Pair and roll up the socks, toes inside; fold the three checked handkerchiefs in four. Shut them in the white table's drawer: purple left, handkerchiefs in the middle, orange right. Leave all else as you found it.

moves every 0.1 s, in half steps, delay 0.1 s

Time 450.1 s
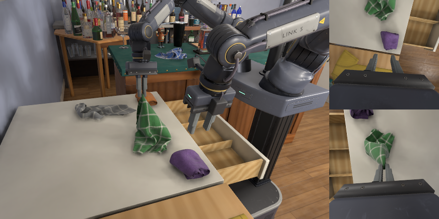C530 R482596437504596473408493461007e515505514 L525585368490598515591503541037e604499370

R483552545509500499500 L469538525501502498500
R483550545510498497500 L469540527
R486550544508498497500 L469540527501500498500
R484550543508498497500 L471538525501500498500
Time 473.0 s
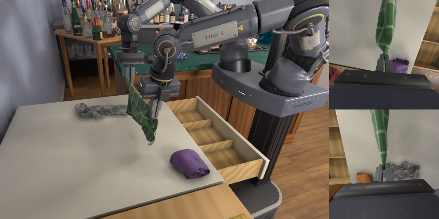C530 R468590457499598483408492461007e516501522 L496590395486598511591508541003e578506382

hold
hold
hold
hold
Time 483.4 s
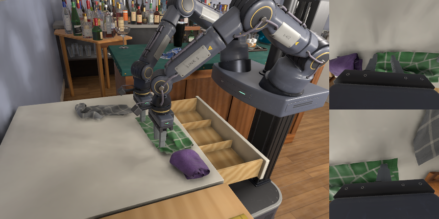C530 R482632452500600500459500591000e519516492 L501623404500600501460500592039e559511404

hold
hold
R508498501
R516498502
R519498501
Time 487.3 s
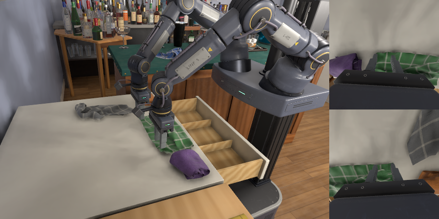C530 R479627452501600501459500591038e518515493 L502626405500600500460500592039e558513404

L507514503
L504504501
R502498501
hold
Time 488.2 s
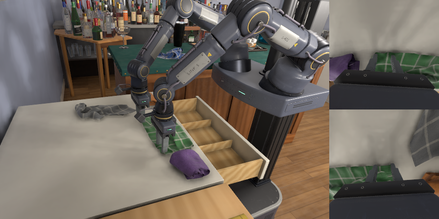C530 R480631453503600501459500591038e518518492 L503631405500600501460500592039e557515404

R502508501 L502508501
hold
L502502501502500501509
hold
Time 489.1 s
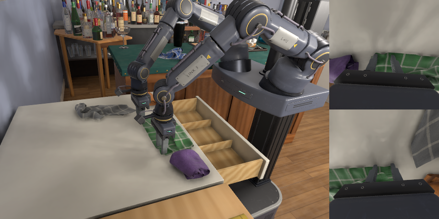C530 R479632453503600501459500591038e517519492 L503632405500600500460500592038e557516405

R506504496500500500490 L499502508500500500490
R507504494 L499502508
R507504494500500500490 L499502508
R507504494500500500490 L499502508500500500490
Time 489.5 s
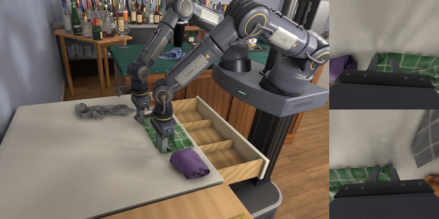C530 R480632452503600501459500591027e518519492 L503632406500600500460500592028e556516405

R506504496500500500492 L499502508500500500490
R506504496500500500491 L499502508502498501490
R507504494 L499502508
R507504492501500498495 L499502508500500500500
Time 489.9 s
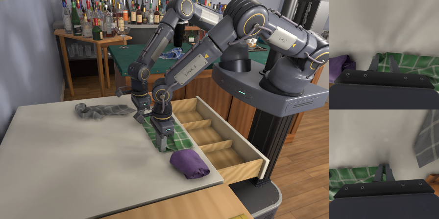C530 R480632450503600501459500591008e518519491 L502632407500600500459500591025e556516406

R508504495 L501502509500500500491
R508504497500500500500 L501502509500500500491
R508504497 L502502507500500500491
L501502503500500500494
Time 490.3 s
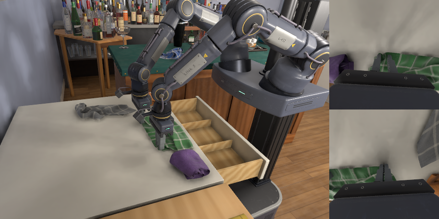C530 R481632449503600501459500591002e519519490 L502632409500600500460500591008e555516407

hold
L502502501502500501495
hold
hold
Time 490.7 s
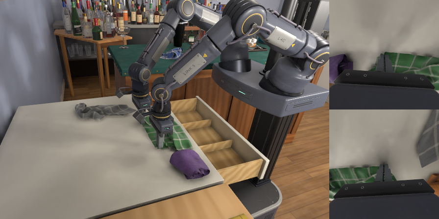C530 R481632449503600501459500591002e519519490 L501632409500600500460500591002e556516407

R506494502500500500500 L500492500
R507482503499500502500 L498480499
R509464504498500506500 L496464499
R511450506497500507500 L498452499499500502500
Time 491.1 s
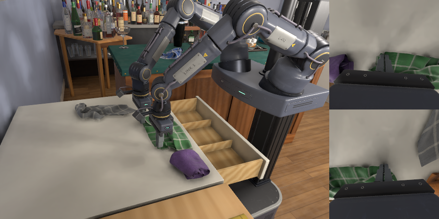C530 R482630449502600501459500591002e520515490 L501629408500600500460500591002e557513407

R511438506495500507500 L504440501497500503500e520460497
R509430505496500505500 L507430503496500505500
R511428506498500506500 L509428505498500506500
R511428506498500506500 L511428506498500506500
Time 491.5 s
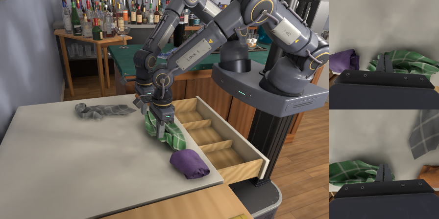C530 R483616450497600498459500591002e525502494 L501616409497600498460500591002e562503407

R511430506498500506500 L512428507498500506500
R511428506498500506500 L512428507498500506500
R514428508498500506500 L514428508497500507500
R516426508498500506500 L515426510497500507500
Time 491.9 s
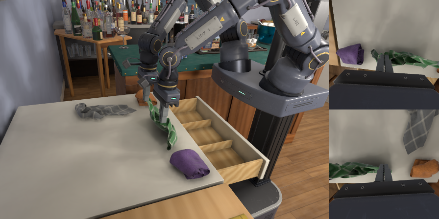C530 R485601451492600496459500591002e531490499 L504601410492600497460500591002e570490409

R517426511498500506500 L517426511496500505500
R519424512497500507500 L519424512496500505500
R521426512497500507500 L521428512497500507500
R523426513497500507500 L523426513497500507500
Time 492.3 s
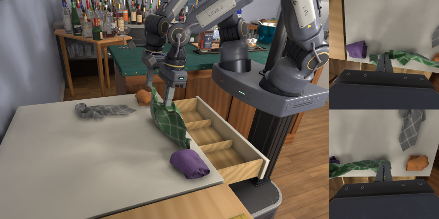C530 R489585453487599494459500591002e539479506 L507585412487599494460500592002e580480411

R527428514497500507500 L527428514497500507500
R528432515498500506500 L528430515498500506500
R530432516498500506500 L530432516498500506500
R534438517498500506500 L532438517498500506500
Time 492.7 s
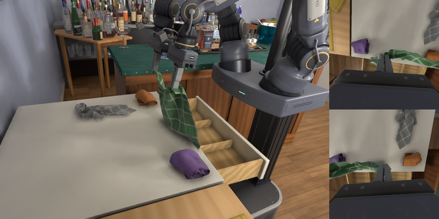C530 R494570456482598492459500591002e549471514 L513569415482598492460500592002e593472413

R536442518497500507500 L538442519497500507500
R540446519498500506500 L540446519496500505500
R543450523498500506500 L543450523496500505500
R543456523498500506500 L543454523498500506500
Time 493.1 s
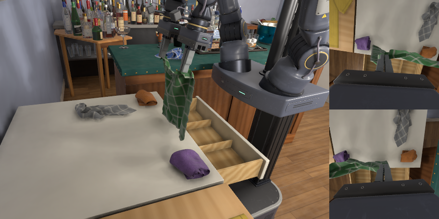C530 R502558460477597490459500591002e558465524 L520557419477597490460500592002e605466414

R536466518 L536466518
R527478513499500502500 L525478512499500502500
R513490505 L512490507
R505496504 L506496502
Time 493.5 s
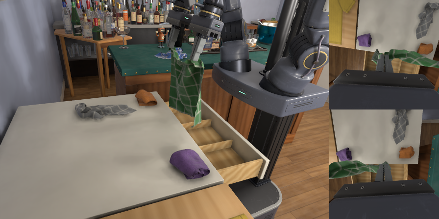C530 R509551463475596489459500591002e563463530 L527551422475596489460500592002e613464415

hold
R502498501
hold
hold
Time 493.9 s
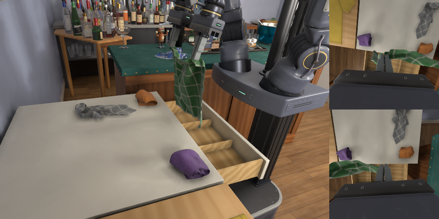C530 R509551464475596489459500591002e563463530 L527551422475596489460500592002e613464415

hold
hold
hold
hold
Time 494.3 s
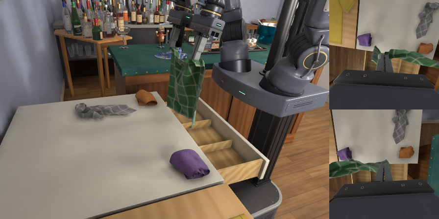C530 R509551464475596489459500591002e563463530 L527551422475596489460500592002e613464415

hold
hold
hold
hold
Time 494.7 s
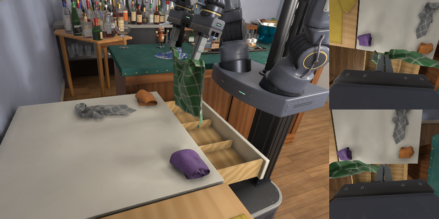C530 R509551464475596489459500591002e563463530 L527551422475596489460500592002e613464415

hold
hold
hold
hold
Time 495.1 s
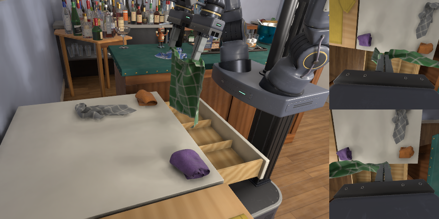C530 R509551464475596489459500591002e563463530 L527551422475596489460500592002e613464415

hold
hold
hold
hold
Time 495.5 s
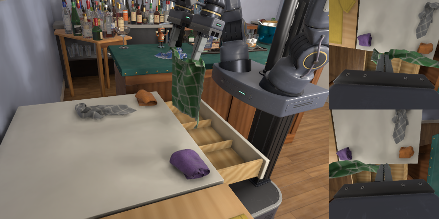C530 R509551464475596489459500591002e563463530 L527551422475596489460500592002e613464415

hold
hold
hold
hold
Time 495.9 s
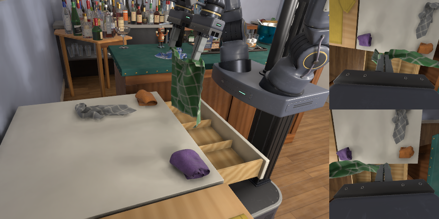C530 R509551464475596489459500591002e563463530 L527551422475596489460500592002e613464415

hold
hold
hold
hold
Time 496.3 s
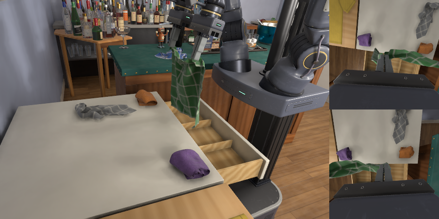C530 R509551464475596489459500591002e563463530 L527551422475596489460500592002e613464415

hold
hold
hold
hold
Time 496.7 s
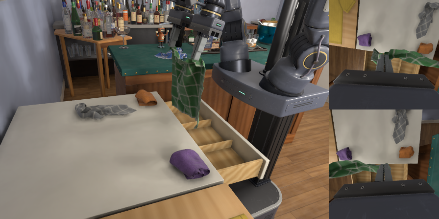C530 R509551464475596489459500591002e563463530 L527551422475596489460500592002e613464415

hold
hold
hold
hold
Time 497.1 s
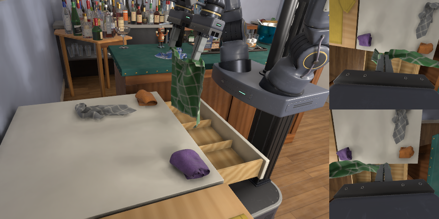C530 R509551464475596489459500591002e563463530 L527551422475596489460500592002e613464415

hold
hold
R502510501 L503510499
R503524499 L503524497
R497540497 L500538494
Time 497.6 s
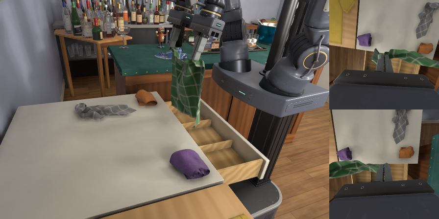C530 R509553463475596489459500591002e562463529 L527553422475596489460500592002e612464414

R491548495499500502500 L494548493499500502500
R480550490 L480552490499500504500
R470548484497500503500 L469548486
R461550483 L461550483499500504500
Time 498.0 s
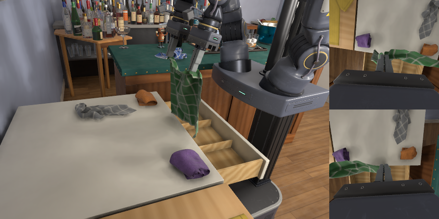C530 R507562462474596489459500591002e559465524 L525562420474596488460500592002e607465415

R458550482499500504500 L456550481
R456548481498500506500 L454548480499500504500
R453548478 L455548478499500504500
R452548480499500504500 L455548478498500506500
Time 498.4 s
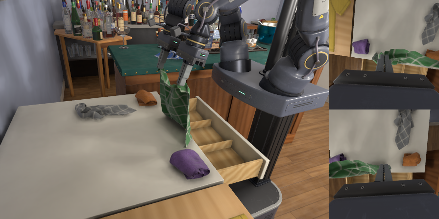C530 R496574457472595488460500591002e549471512 L514574416472595488460500592002e591472415

R452550480499500504500 L453550478
R454550480499500504500 L454548480499500504500
R455550478499500504500 L454550480499500504500
R455550478499500504500 L454550480499500504500
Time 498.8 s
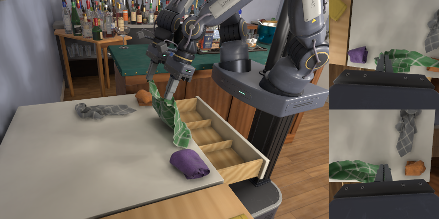C530 R486584453470594487460500591002e543477506 L505584411470594487460500592002e582477414

R456548481499500504500 L456550481499500504500
R454550480497500503500 L454552480499500504500
R454550480497500503500 L454548480
R454552480 L454550480499500504500
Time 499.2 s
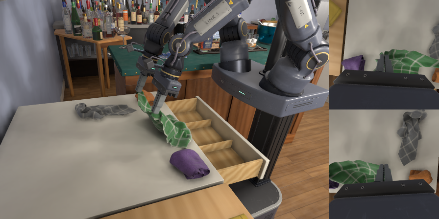C530 R475597448468594486460500592002e533490497 L493597406468594486460500592002e569490413

R454550480499500502500 L454550480
R454548480499500504500 L455550478
R457548479 L454548480499500502500
R457548479 L456548481
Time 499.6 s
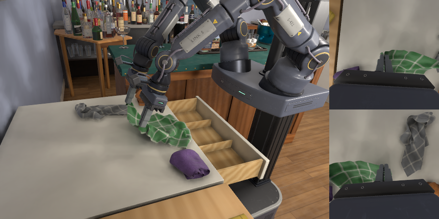C530 R464608443466593485460500592002e526502492 L483608402467593485460500591002e561503411

R456548481 L458546482
R459544484 L460544482499500502500
R465540485 L463540484
R467536485 L467536485
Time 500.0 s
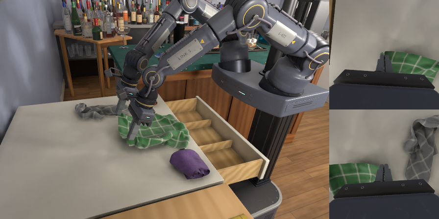C530 R455619439466593485460500592002e520516490 L473618398466593485460500591002e555516409

R469536486 L469536486
R475534488 L475534488
R482530491 L481530493
R485524494 L485524494
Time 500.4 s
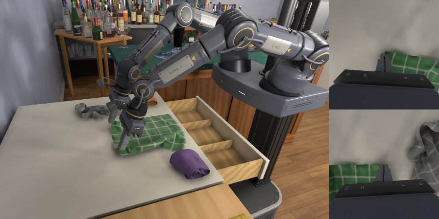C530 R449627436466593485460500592002e517528488 L467626395466593485460500591002e552528409

R489522496 L489522496
R493516497 L494516498
R497508497499500502500 L498508499
R502504501 L500502500
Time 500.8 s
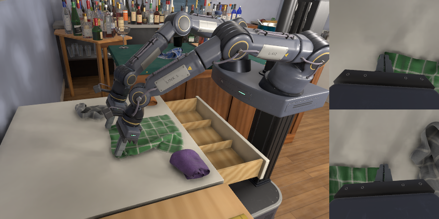C530 R446631435466593485460500592002e517533487 L464630394466593485460500591002e551533409

R502504501
hold
hold
R501504503500500500510 L503502497500500500510
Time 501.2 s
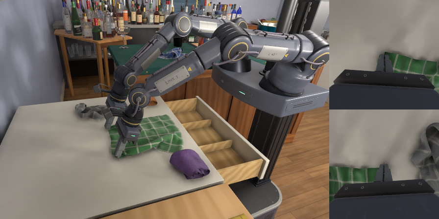C530 R446631435465593485460500592002e517534487 L464630394466593485460500591002e550534409

R500504506500500500513 L504502495500500500513
R498504510 L505502491
R499504513500500500522 L505500491500500500515
R499500513 L507498492
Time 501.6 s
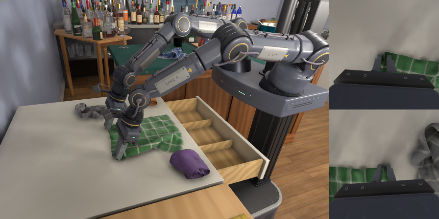C530 R445631436466593484460500592024e516534488 L465631392466593485460500591024e551534408

R499500513502500501510 L507498492500500500509
R498500512 L508498490
R498500510500500500504 L505498491499500502505
R500500511 L505498493
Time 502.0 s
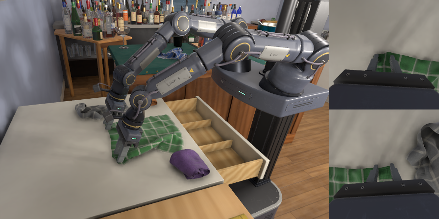C530 R444631438465593485460500592037e516533489 L466631390466593485460500591038e551533407

R502500507 L504498495500500500500
hold
R501500503 L504498501
hold
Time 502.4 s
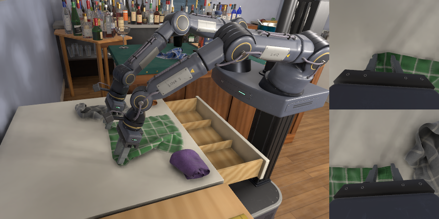C530 R444631439465593485460500592037e515533490 L466631389466593485460500591038e552533406

hold
R503486503 L502486501
R505470504 L504470501
R505454504 L507454503e508470490
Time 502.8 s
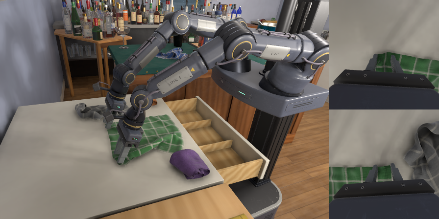C530 R444628440465593485460500592038e516530490 L466628389466593485460500591038e552530406

R509450505 L516444502501500498500
R509452504499500502500 L537440503503500493500
R511464500499500504500 L560446506505500487500
R510474497498500506500 L576454508505500487500
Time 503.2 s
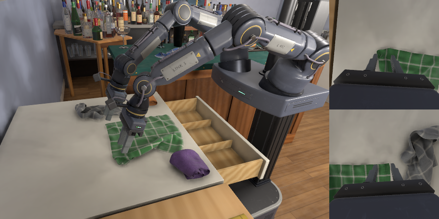C530 R446619440464592484460500592038e517521491 L473617390470595487460500591038e557518403

R508482497498500506500 L584466509506500489500
R508486497e501492503 L588474510505500491500
R508490497499500504500 L589482508504500491500
R506492496 L589486508503500493500
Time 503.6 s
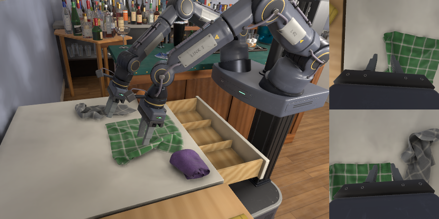C530 R447617439461591483460500592038e518517491 L491611392477597490460500591038e565503400

R507496494499500502500 L586490509503500493500
R506496496499500502500 L570494507502500494500
R505498498 L547498507501500496500
R503498499499500502500 L524498505
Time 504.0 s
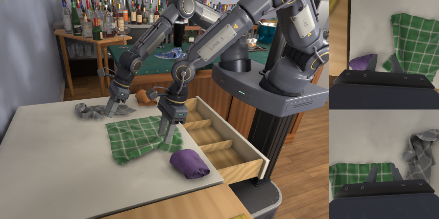C530 R448616438460590483460500592038e519517490 L506610393480598491460500591038e572495400

L510498502501500498500
hold
hold
R501498496 L512500513499502502500
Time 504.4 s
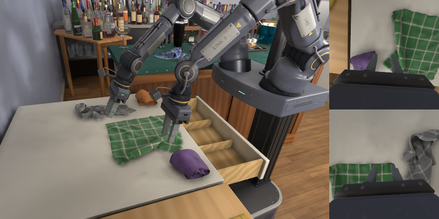C530 R448616438460590483460500592038e519516490 L507610393481598492460500591038e572494399

R504500491499502502500 L525500524499504504500
R509500482499504502500 L537502538498504506500
R510498474499506502500 L544506549498504506500
R510500469499508502500 L543510557497506507500
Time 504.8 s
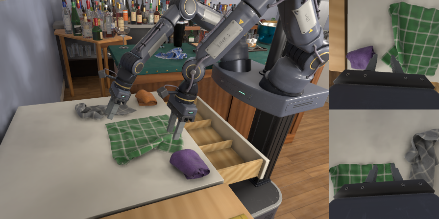C530 R449616434458589483462500593038e521518486 L514610400477597491462500593038e573489405

R513502466499506504500 L539514560497508507500
R515502461499506504500 L530516561497508507500
R518506453497506501500 L523520564497506507500
R519512450499504502500 L516526566
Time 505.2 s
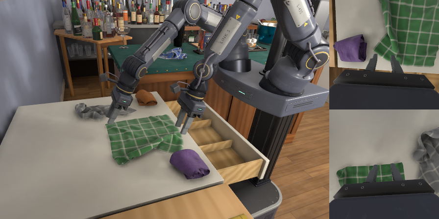C530 R452617425456589485467500594038e525521479 L521614414471595491467499595038e569486423

R519518450499502502500 L508532563
R524524443 L500538562
R522528447 L496538556
R518524458 L494530543
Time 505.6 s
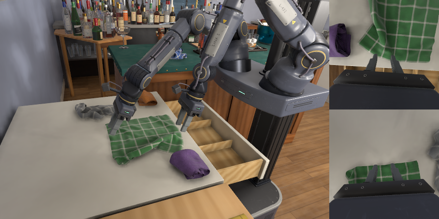C530 R456623413455588485468500595038e529531472 L521622426471595490467500595038e562492440

R513516471 L495520530
R508508486 L496510516
hold
hold
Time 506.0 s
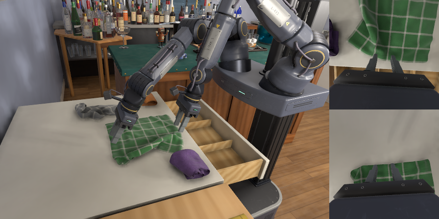C530 R457625409455588485468500595038e530536470 L520625430471595490467500595038e561495444

hold
hold
hold
R501496503
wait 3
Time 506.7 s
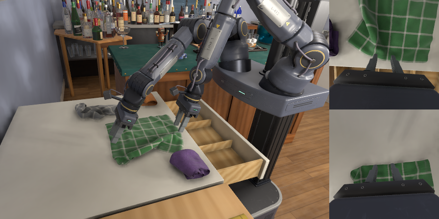C530 R457625409455588485468500595038e530536470 L520625430471595490468500595038e561495444

R499510504 L502512505
R494520504 L503522508
R494516504 L502516505
L501504503
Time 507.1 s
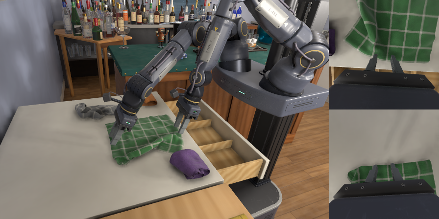C530 R456628410455588485468500595038e529539470 L520628431471595490468500595038e559498446

hold
hold
R503504503 L502504501
R503512503 L502510501
R502514501 L502514501
